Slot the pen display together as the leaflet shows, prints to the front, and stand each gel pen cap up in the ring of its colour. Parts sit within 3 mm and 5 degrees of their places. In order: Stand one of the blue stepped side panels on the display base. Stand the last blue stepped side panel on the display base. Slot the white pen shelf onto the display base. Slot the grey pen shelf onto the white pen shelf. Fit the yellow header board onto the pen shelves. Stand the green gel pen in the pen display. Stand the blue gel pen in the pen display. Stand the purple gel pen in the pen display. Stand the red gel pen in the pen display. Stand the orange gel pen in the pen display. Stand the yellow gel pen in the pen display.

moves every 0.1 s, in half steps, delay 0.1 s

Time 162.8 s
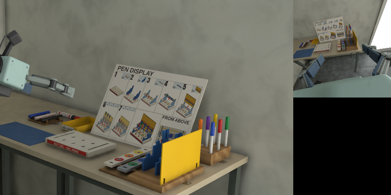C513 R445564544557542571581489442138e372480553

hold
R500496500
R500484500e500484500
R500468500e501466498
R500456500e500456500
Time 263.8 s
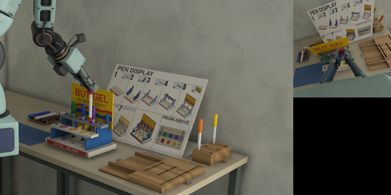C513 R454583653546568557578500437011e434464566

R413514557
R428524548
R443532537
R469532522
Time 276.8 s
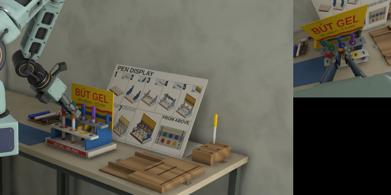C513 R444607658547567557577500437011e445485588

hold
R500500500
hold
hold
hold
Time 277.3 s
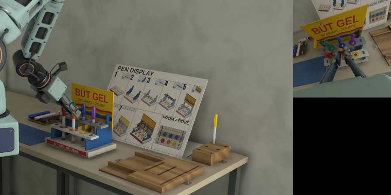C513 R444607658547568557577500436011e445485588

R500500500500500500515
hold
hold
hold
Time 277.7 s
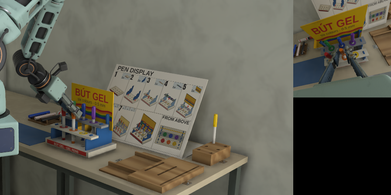C513 R444607658547568557577500436027e445485588

hold
hold
R491488490
R483474478
R482454475
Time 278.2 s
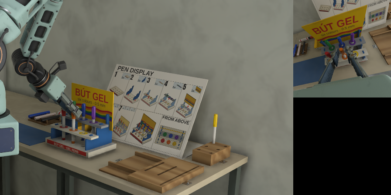C513 R442605657546568557577500437027e444484587

R490438483
R507428488
R531426489
R562440487
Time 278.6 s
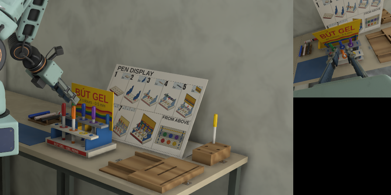C513 R443589653547568557577500437027e438469573

R586458482
R600474479
R602486478
R602494478
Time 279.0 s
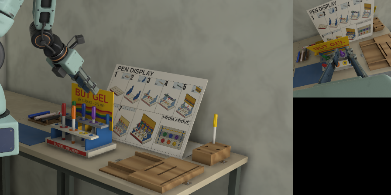C513 R461583649547568557577500437027e438463562

R602498478500500500500
R604498480
R605500481
R605500483
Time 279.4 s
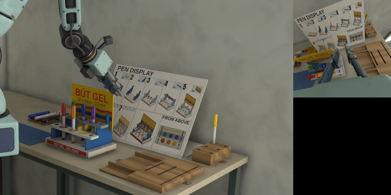C513 R483582644546568557577500437027e445464554

R605500483
R604498485
R604500489
R604500494
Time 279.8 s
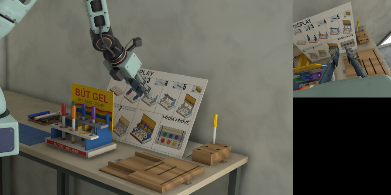C513 R509582641546568557577500437027e456469547

R607500497
R607498503
R604498511
R600500525
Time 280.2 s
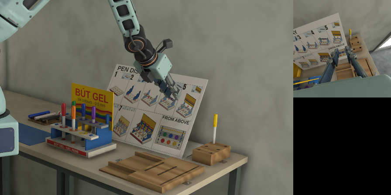C513 R530582641546568557578500437027e462474547

R597502538
R593508547501500498500
R583514550
R570522545
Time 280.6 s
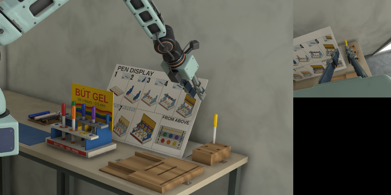C513 R551583649546568557578500437027e468483556

R556532538
R542544528
R529552523
R516546518
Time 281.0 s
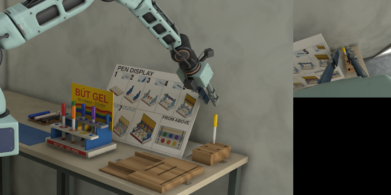C513 R562591656546568557578500437027e473496567

R510538513
R511542515
R517548522
R518546525
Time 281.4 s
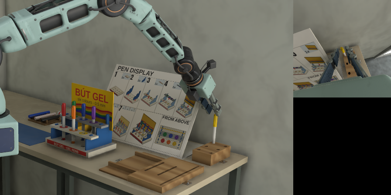C513 R566602661546568557578500437027e477509572

R515540521
R512532518
R510526513e508536508
R506514507
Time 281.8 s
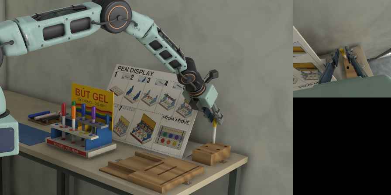C513 R569609664546568557578500437027e478517575

hold
R500500500
hold
R501500498500500500473
hold
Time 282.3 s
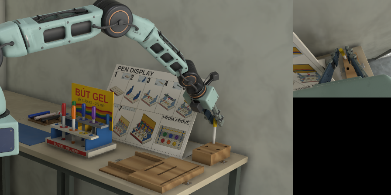C513 R569610665546568557578500437027e479519575

hold
hold
hold
hold
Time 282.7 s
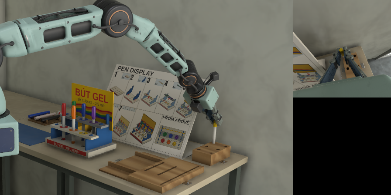C513 R569610665546568557578500437012e479519575

hold
hold
R500480500
R500456500
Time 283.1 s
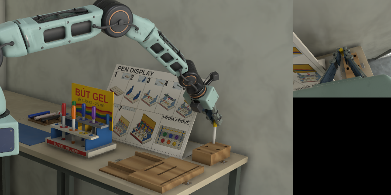C513 R569609665547567557578500437011e479518575

R498428499
R493412495
R482404486
R469408476
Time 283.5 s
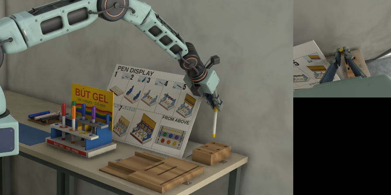C513 R567591663547567557578500437011e474504574

R451424462
R433446453
R421470445
R415486445
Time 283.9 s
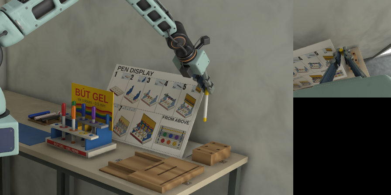C513 R554578654547567557577500437011e467485563

R409498453
R404502466
R396502478
R395502487
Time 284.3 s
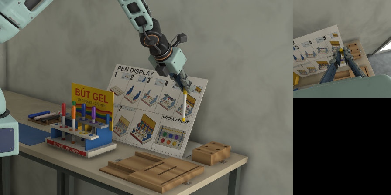C513 R536578646547567557577500437011e463476553

R395502493e457464493
R395502497
R395502502
R394502504
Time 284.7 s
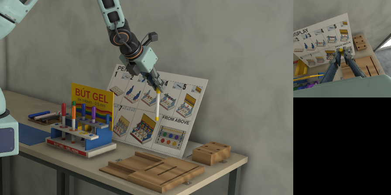C513 R510578645547567557577500437011e452467550

R396502506
R397500509
R396500511
R398500511
